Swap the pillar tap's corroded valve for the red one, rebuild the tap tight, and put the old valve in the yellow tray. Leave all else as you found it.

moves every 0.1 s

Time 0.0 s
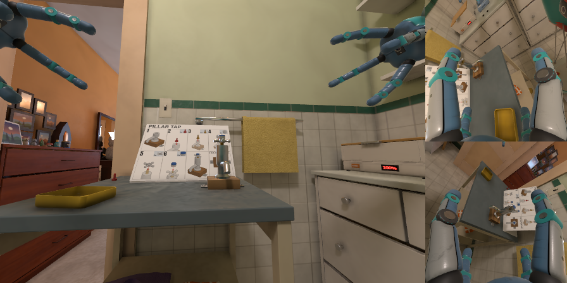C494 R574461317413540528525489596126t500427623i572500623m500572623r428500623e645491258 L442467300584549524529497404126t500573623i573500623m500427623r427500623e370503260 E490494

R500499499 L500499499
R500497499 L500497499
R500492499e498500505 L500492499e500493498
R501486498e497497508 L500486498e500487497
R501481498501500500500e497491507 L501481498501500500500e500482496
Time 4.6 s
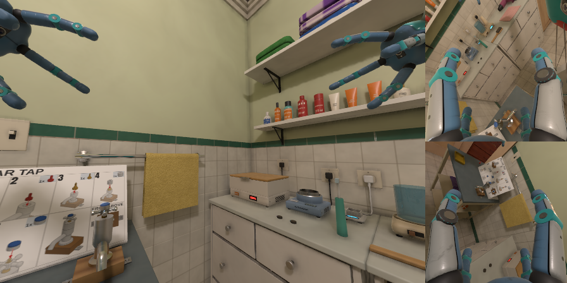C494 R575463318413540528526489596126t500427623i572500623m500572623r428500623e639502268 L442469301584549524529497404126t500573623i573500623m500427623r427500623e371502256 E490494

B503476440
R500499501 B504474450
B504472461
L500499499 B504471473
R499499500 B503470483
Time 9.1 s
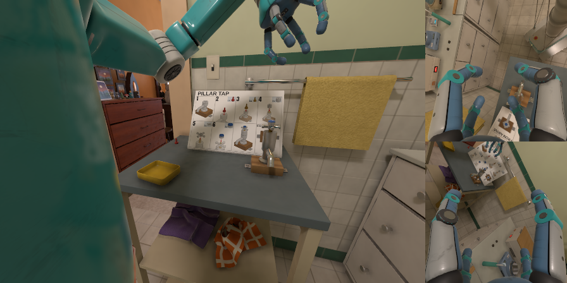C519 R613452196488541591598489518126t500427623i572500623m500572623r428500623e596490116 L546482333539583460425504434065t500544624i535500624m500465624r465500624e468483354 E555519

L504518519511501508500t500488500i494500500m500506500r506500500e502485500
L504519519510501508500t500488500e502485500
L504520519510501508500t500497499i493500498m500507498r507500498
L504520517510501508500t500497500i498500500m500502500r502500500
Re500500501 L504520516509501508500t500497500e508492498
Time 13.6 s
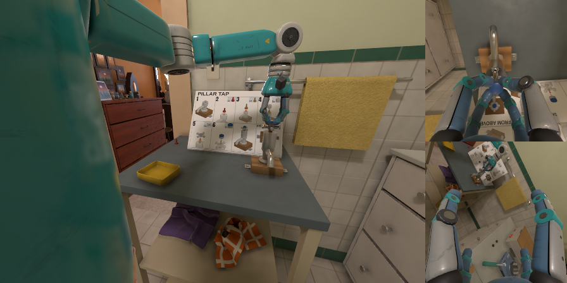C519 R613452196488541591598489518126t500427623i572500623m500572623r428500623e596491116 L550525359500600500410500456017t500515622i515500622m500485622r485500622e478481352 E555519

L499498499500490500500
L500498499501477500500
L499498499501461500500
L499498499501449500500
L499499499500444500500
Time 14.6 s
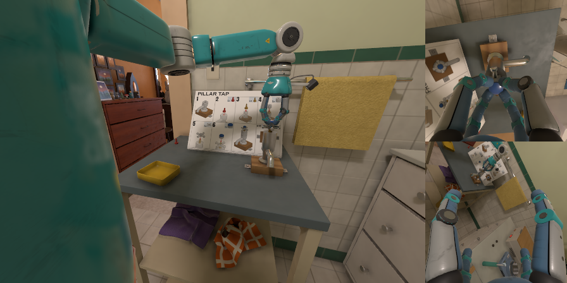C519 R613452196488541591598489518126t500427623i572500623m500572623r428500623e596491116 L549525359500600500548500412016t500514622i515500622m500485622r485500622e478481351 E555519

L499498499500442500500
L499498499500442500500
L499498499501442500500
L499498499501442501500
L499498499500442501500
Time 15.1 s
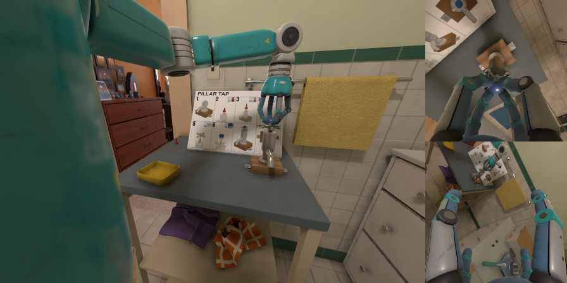C519 R613452196488541591598489518126t500427623i572500623m500572623r428500623e596491116 L550525359500600500600500502016t500514622i515500622m500485622r485500622e478482351 E555519

L499498499501443500500
L499498499501443500500
L499498499501442500500
L500498499500442501500
L500498499500442501500
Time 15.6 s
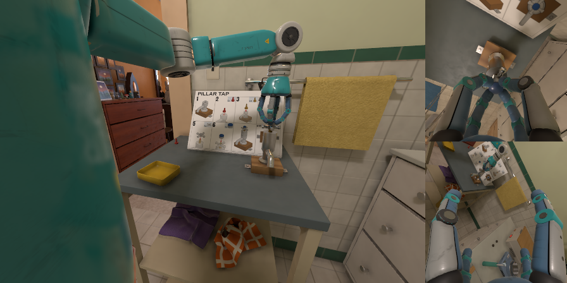C519 R613452196488541591598489518126t500427623i572500623m500572623r428500623e596491116 L550525359500600500546500589016t500515622i515500622m500485622r485500622e478482351 E555519

L500498499501442500500
L499498499501442500500
L500498499501443500500
L500498499500443500500
L500498499500442500500
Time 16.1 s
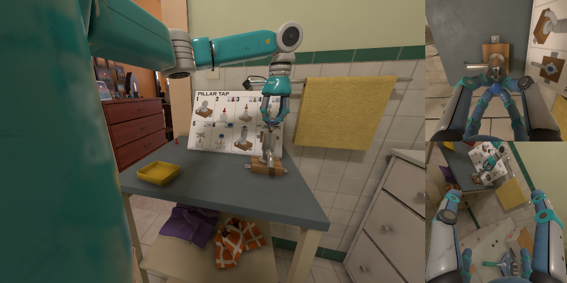C519 R613452196488541591598489518126t500427623i572500623m500572623r428500623e596491116 L550525359500600500444500583016t500515622i515500622m500485622r485500622e478483351 E555519

L500498499500446500500
L500498499500466500500
L500498499500488500500
hold
Lt500490495i485499492m500515492r516499492
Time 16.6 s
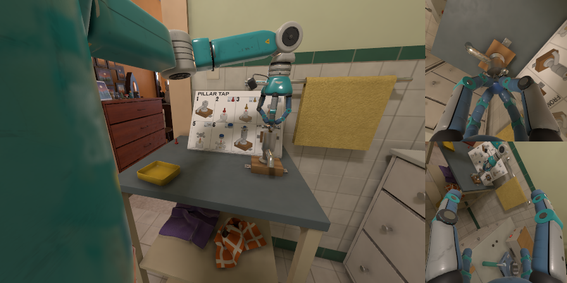C519 R613452196488541591598489518126t500427623i572500623m500572623r428500623e596491116 L550525359500600500410500544016t500515622i515500622m500485622r485500622e478483351 E555519

Lt500491496i487500494m500513494r513500494
Lt500497499i495500498m500505498r505500498
Lt500501500i501500500m500499500r499500500
Lt500502500i502500500m500498500r498500500
L499499499500505500500t500503499i503500499m500497499r497500499
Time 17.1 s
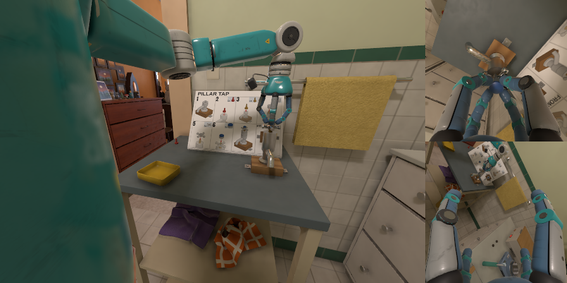C519 R613452196488541591598489518126t500427623i572500623m500572623r428500623e596491116 L550525359500600500410500544020t500517623i516500623m500484623r483500623e478483351 E555519

L499499500500526500500t500503499i504500499m500496499r497500499
L499499500500547500500t500504500i505500500m500495500r495500500
L499498500500557500500
L499499500499559500500i503500501m500497501
L499499500499560500500
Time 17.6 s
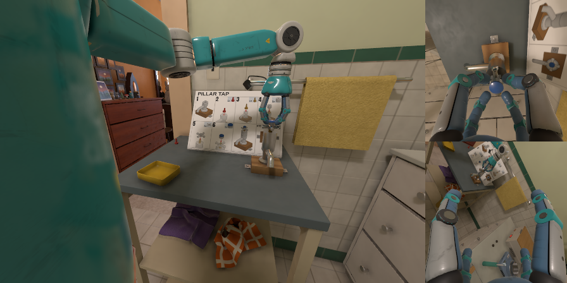C519 R613452196488541591598489518126t500427623i572500623m500572623r428500623e596491116 L550525359500600500470500595029t500522623i521500622m500479622r478500623e478482351 E555519

L499499500499560499500
L499498500500560499500t500501500
L499498500500560499500
L499498499500560500500
L499499499499559500500
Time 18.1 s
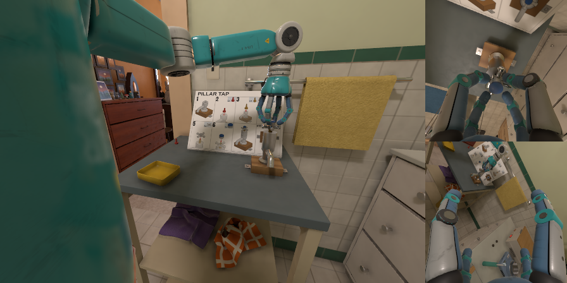C519 R613452196488541591598489518126t500427623i572500623m500572623r428500623e596491116 L549525359500600500573500568031t500523623i522500623m500478623r478500623e478481352 E555519

L500499499499559500500
L500498500499560499500
L499498500499560499500
L499499500500560499500
L499499499500560499500
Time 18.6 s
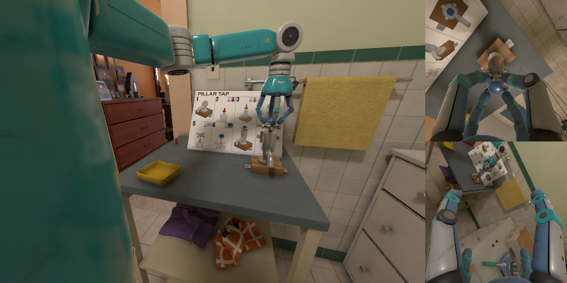C519 R613452196488541591598489518126t500427623i572500623m500572623r428500623e596491116 L550525359500600500593500464031t500523623i522500623m500478623r478500623e478481352 E555519

L499498499500560500500
L499498500499560500500
L500499500499560500500
L500499500499559499500
L499499499499559499500
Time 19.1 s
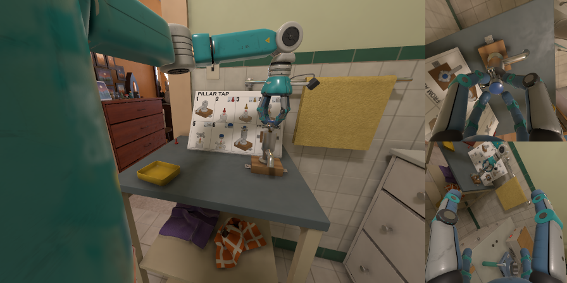C519 R613452196488541591598489518126t500427623i572500623m500572623r428500623e596491116 L550525359500600500509500400031t500523623i522500623m500478623r478500623e478480352 E555519

L499499499500560500500
L499499499500560500500
L500498500499560500500
L499498500499556500500
L499498499500535500500
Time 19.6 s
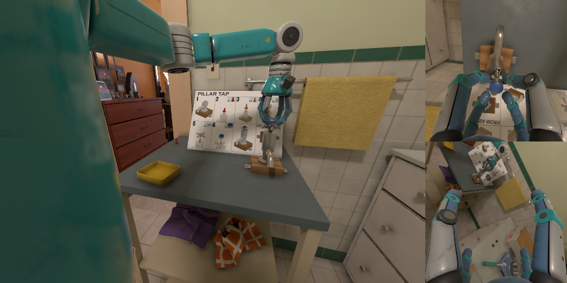C519 R613452196488541591598489518126t500427623i572500623m500572623r428500623e596491116 L549525359500600500415499447031t500523623i522500623m500478623r478500623e478480352 E555519

hold
L500499500500502500500
L500499500
hold
Lt500496500i496500500m500503500r504500500
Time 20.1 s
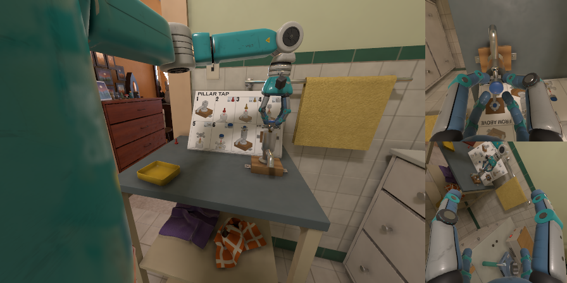C519 R613452196488541591598489518126t500427623i572500623m500572623r428500623e596491116 L550525359499600500410499457031t500523623i522500623m500478623r478500623e478480352 E555519

Lt500490500m500509500r510500500
Lt500494500i496500500m500504500r505500500
L499498499500499499500t500495500i495500500m500505500r505500500
Lt500501500m500504500r501500500
Li495500500m500501500
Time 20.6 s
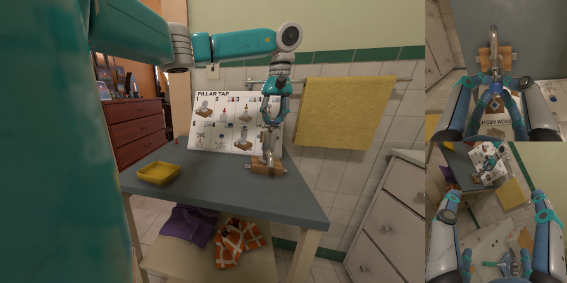C519 R613452196488541591598489518126t500427623i572500623m500572623r428500623e596491116 L550525359500600500410500456020t500516624i517500623m500483624r483500624e478480352 E555519

Lt500496498i496500498m500505497r506500497
Lt500489495i487500493m500514492r515500492
L499499500500497500500t500486493i484500490m500518490r519500490
L499499500500476500500t500488494m500517491
L499498500500453501500r517500491
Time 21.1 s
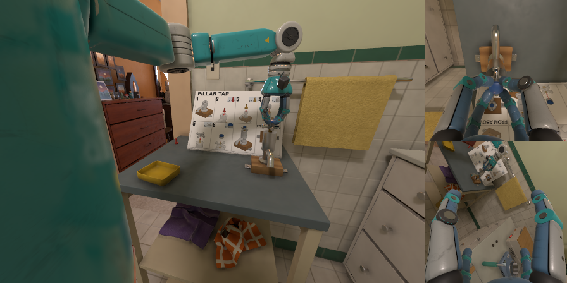C519 R613452196488541591598489518126t500427623i572500623m500572623r428500623e596491116 L550525359500600500418500443017t500515623i515500622m500485622r485500623e478480352 E555519

L499498500501442501500i485500492
L499498499501440500500t500488494i484500492m500517491r518500491e500505500
L499498499501440500500t500486493i482500490m500519489r520500489
L499498500501440500500t500485491i479500488m500522487r522500487
L499498499501440500500t500484491i478500487r523500486
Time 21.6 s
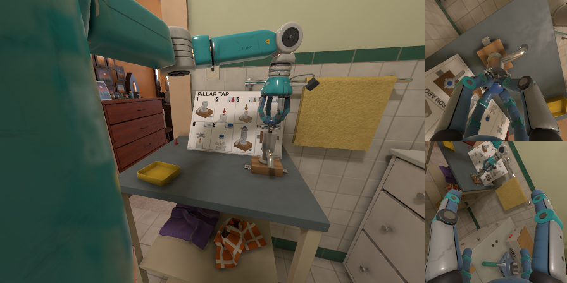C519 R613453196488541591598489518126t500427623i572500623m500572623r428500623e596491116 L550525359500600500514500401016t500515623i515500622m500485622r485500623e478482351 E555519

L499498499501440500500
L499498500500440500500m500523486
L499498499500440500500
L499498499501440500500
L499498499501441501500
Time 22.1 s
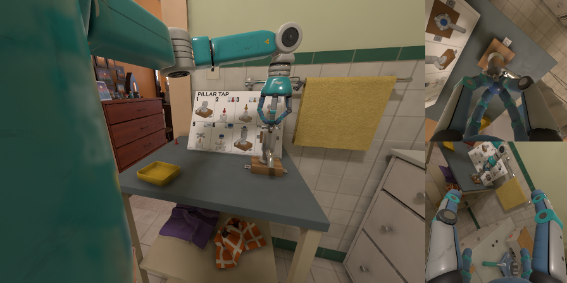C519 R613453196488541591598489518126t500427623i572500623m500572623r428500623e596491116 L550525359500600500595500469016t500514622i515500622m500485622r485500623e478482351 E555519

L499498499501441501500
L499498499501440500500
L499498499501440500500
L499498499500440500500
L500498499500440500500
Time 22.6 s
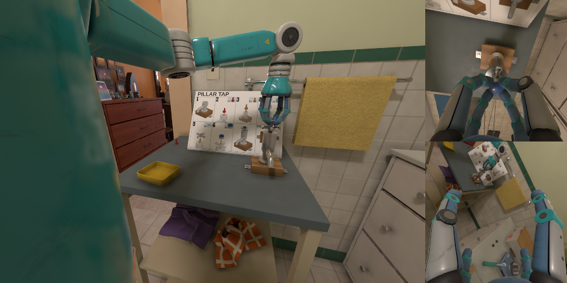C519 R613453196488541591598489518126t500427623i572500623m500572623r428500623e596491116 L549525359500600500569500572016t500515622i515500622m500485622r485500623e478483351 E555519

L500498499501440501500
L500498499501440501500
L500498499500440500500
L500498499500440500500
L500498499501440500500i479499487m501522487r523499486
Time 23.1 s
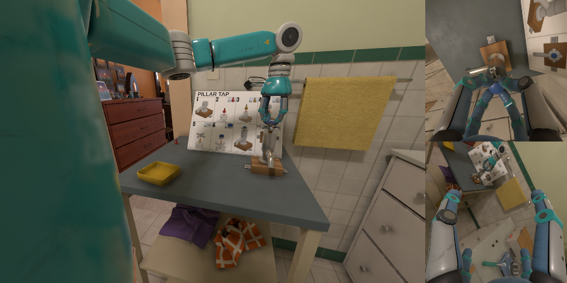C519 R613452196488541591598489518126t500427623i572500623m500572623r428500623e596491116 L550525359500600500465500594016t500515623i515500622m500485622r485500623e478484351 E555519

L500498499501440501500
L500497500500444500500
L500498500500465500500
L500498499500487500500
hold
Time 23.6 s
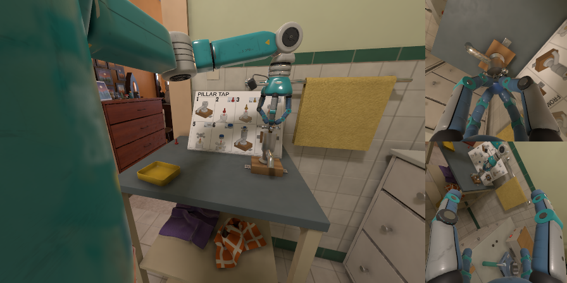C519 R613452196488541591598489518126t500427623i572500623m500572623r428500623e596491116 L550525359500600500410500543016t500515623i515500622m500485622r485500623e479484351 E555519

Li479499487m501522487r523499486
Lt500487493i484499491m501517491r518499490
Lt500496498i494500497m500506497r506500497
L500498500500501500500t500501500i501500500m500499500r499500500
Lt500502500i502500500m500498500r498500500
